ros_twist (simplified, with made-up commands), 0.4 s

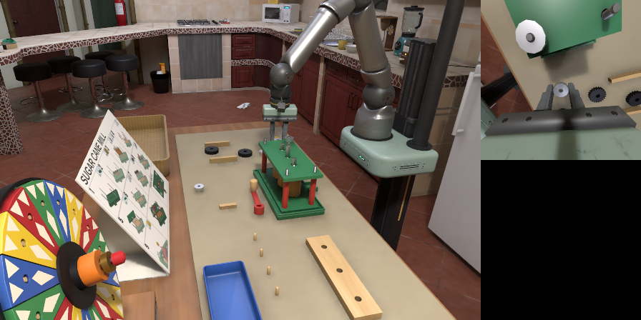R 471 96 109, 0 0 -100, 98 -19 0, 29. Base. Camera 854 1173 592, -20 -87 -45, -98 22 1

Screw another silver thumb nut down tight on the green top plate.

twist: {linear: {x: 0.091, y: 0.115, z: 0.160}, angular: {x: 0.01, y: -0.01, z: 1.91}}
gripper: {position: 0.000}
cmd_vel: {linear: {x: 0.000, y: 0.000}, angular: {z: 0.000}}
